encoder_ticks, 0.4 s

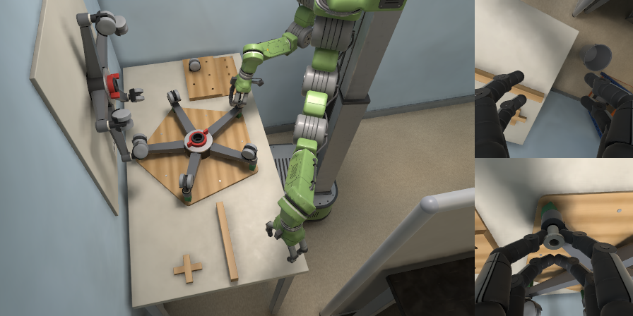R joints -41 -23 24 107 137 113 85, 359 8 86, 28 9 -96, -14 99 5, 10, tips 18 -13 146, 18 13 146, -18 6 144, -18 -6 144. L joints 72 24 35 50 125 141 -6, 248 705 197, 0 0 -100, -51 86 0, 78, tips 18 47 146, 18 -47 147, -18 -47 146, -18 47 147. Torso joints 805. Base. Camera 426 1109 1259, -4 -57 -82, -100 6 1
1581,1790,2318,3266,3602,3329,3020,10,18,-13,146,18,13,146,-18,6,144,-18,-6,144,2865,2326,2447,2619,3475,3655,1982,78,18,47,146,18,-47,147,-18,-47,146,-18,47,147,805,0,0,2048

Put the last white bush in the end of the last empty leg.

1580,1793,2309,3260,3610,3312,3030,0,18,-4,142,18,1,141,-18,0,141,-18,0,141,2865,2326,2447,2619,3475,3654,1982,78,18,48,146,18,-48,147,-18,-47,146,-18,47,147,805,0,0,2048
